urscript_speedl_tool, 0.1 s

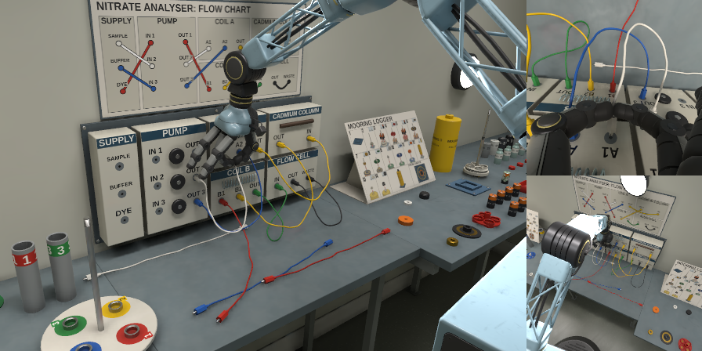R -72 418 1143, -11 99 13, -77 0 -64, 0, tips 0 -12 159, 30 117 163, 0 7 162, -30 117 163. Base. Camera 652, 1 37 93, 100 -3 0

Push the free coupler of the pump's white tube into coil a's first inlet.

speedl(in_tool([-0.043, 0.000, 0.020, 0.00, 0.00, 0.00]), a=5)
rq_move(255)
set_thumb([0.000, 0.000, 0.000])
set_index([0.000, 0.000, 0.000])
set_middle([0.000, 0.000, 0.000])
set_ring([0.000, 0.000, 0.000])
set_base([0.000, 0.000, 0.00])
